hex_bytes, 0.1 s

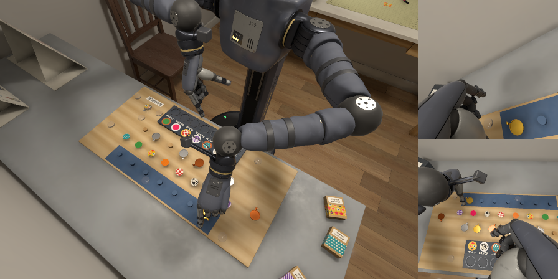R 16 472 447, 67 74 -5, -64 54 -55, 72, tips 15 -12 123, 16 106 124, 6 44 74, -10 40 66, -21 39 59. L -1 637 188, 0 100 1, 32 0 95, 72, tips 15 12 123, 16 -106 124, 6 -44 74, -10 -40 66, -21 -39 59. Base. Camera 1582, 0 84 54, 100 -1 0

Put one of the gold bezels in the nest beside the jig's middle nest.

8767808B798A96997F419800800800800800800800800800800800800800800800800800800800800800416800800800800800800800800800800800800800800800800800800
